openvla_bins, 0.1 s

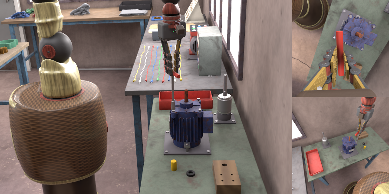R 100 -104 1383, 5 92 39, 94 -17 30, 13. Base. Camera 796, -5 -92 -39

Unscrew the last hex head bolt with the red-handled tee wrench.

128 128 128 130 166 144 1 128 128 128
